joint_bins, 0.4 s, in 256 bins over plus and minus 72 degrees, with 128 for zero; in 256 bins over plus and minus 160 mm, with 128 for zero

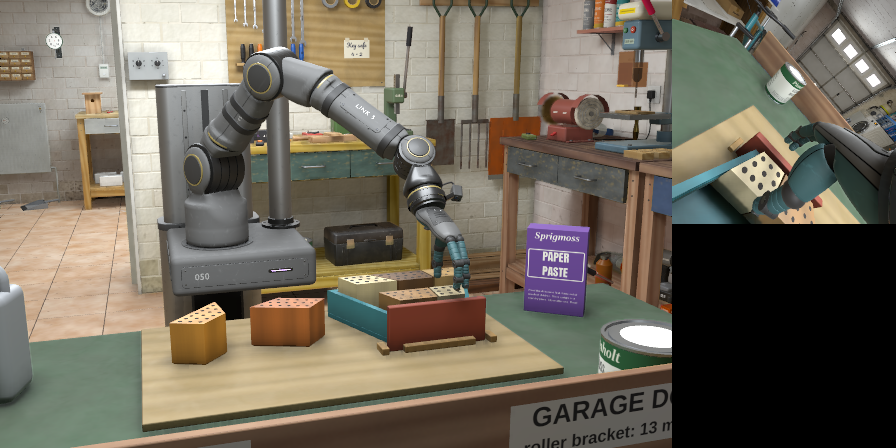R joints -31 37 16 88 -63 39 85, 510 330 953, 6 0 -100, 100 3 6, 77, tips 13 -1 104, 18 90 103, 4 88 104. Torso joints 569. Base. Camera 1537 -127 1286, -95 25 -21, 26 97 -1

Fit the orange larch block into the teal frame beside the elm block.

154 106 131 158 135 98 100 216 128 128 128 128 124 130 127 124 128 128 128 128 128
